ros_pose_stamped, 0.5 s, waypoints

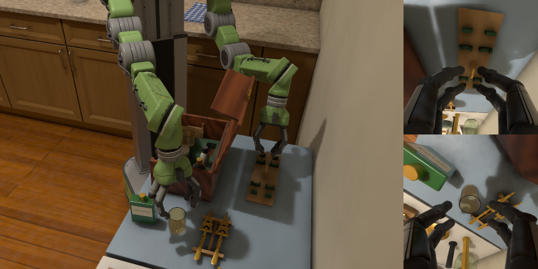R 731 -258 879, 20 1 -98, -7 100 0, 61, tips 18 -39 146, 18 38 146, -18 38 146, -18 -38 146. L 635 105 868, 27 -23 -94, 62 78 -1, 20, tips 18 18 146, 18 -18 146, -18 -18 146, -18 18 147. Base. Camera 1282 -488 1570, -70 38 -61, 45 89 3
right_pose: {position: {x: 0.7313, y: -0.2578, z: 0.8789}, orientation: {x: -0.033, y: 0.994, z: 0.003, w: 0.102}}
right_gripper: {position: 0.0609}
right_thumb: {thumb_x: 0.0184, thumb_y: -0.0388, thumb_z: 0.1465}
right_index: {index_x: 0.0184, index_y: 0.0381, index_z: 0.1464}
right_middle: {middle_x: -0.0184, middle_y: 0.0381, middle_z: 0.1464}
right_ring: {ring_x: -0.0184, ring_y: -0.0381, ring_z: 0.1464}
left_pose: {position: {x: 0.6349, y: 0.1046, z: 0.8678}, orientation: {x: 0.322, y: 0.930, z: -0.064, w: 0.166}}
left_gripper: {position: 0.0205}
left_thumb: {thumb_x: 0.0183, thumb_y: 0.0182, thumb_z: 0.1464}
left_index: {index_x: 0.0184, index_y: -0.0183, index_z: 0.1463}
left_middle: {middle_x: -0.0184, middle_y: -0.0180, middle_z: 0.1464}
left_ring: {ring_x: -0.0184, ring_y: 0.0185, ring_z: 0.1466}
base: {forward: 0.0000, left: 0.0000, turn_left: 0.000}

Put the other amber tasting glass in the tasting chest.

right_pose: {position: {x: 0.7314, y: -0.2576, z: 0.8790}, orientation: {x: -0.030, y: 0.994, z: 0.003, w: 0.102}}
right_gripper: {position: 0.0615}
right_thumb: {thumb_x: 0.0184, thumb_y: -0.0390, thumb_z: 0.1465}
right_index: {index_x: 0.0184, index_y: 0.0390, index_z: 0.1461}
right_middle: {middle_x: -0.0184, middle_y: 0.0390, middle_z: 0.1461}
right_ring: {ring_x: -0.0184, ring_y: -0.0390, ring_z: 0.1461}
left_pose: {position: {x: 0.6608, y: 0.0898, z: 0.8606}, orientation: {x: 0.362, y: 0.912, z: -0.069, w: 0.178}}
left_gripper: {position: 0.0208}
left_thumb: {thumb_x: 0.0183, thumb_y: 0.0183, thumb_z: 0.1464}
left_index: {index_x: 0.0184, index_y: -0.0191, index_z: 0.1468}
left_middle: {middle_x: -0.0184, middle_y: -0.0190, middle_z: 0.1469}
left_ring: {ring_x: -0.0184, ring_y: 0.0181, ring_z: 0.1468}
base: {forward: 0.0002, left: -0.0001, turn_left: 0.000}
